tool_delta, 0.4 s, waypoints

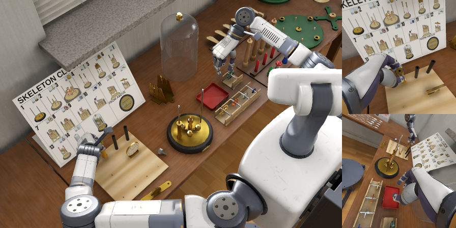R 191 1117 1022, 9 98 -16, -87 0 -50, 18, tips 15 24 124, 15 70 125, 7 43 74, -10 40 66, -21 39 59. L -293 1216 736, 30 91 29, 70 0 -71, 9, tips 15 -35 124, 24 -59 125, 6 -58 126, -10 -40 61, -21 -39 55. Base. Camera 1322, -2 81 59, 100 2 0

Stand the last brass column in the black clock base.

R500500501500500500501t500500500i500499500m500500500r500500500l500500500 L509501481500500500491t502483494i498507497m500509496r500499497l500499497
